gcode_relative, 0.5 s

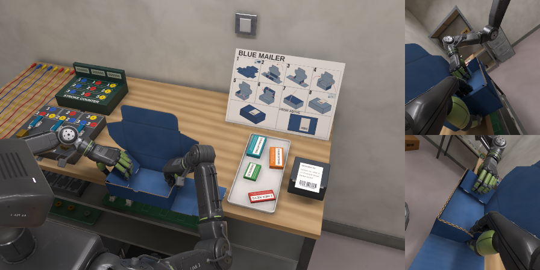R 525 -108 867, 5 1 -100, 20 98 2, 0, tips 14 41 124, 20 55 125, 4 55 125, -12 53 122, -25 52 109. L 491 89 885, 4 -33 -94, -6 94 -33, 43, tips 15 -19 124, 21 -77 125, 4 -78 125, -12 -81 121, -27 -76 109. Base. Camera -247 -487 1868, 70 25 -67, 31 -95 -3

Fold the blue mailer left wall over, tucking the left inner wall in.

T1 G91 G1 X0.0 Y0.0 Z0.0 A0.0 B0.0 C0.0 S0.1
T2 G91 G1 X0.0 Y4.0 Z0.0 A2.0 B0.2 C-0.4 S21.4
T2 M100 (thumb) 1.0 -9.2 -1.3
T2 M100 (index) 0.0 6.4 -1.0
T2 M100 (middle) -0.3 4.8 -0.5
T2 M100 (ring) 0.0 1.3 0.0
T2 M100 (little) 0.1 2.7 0.0
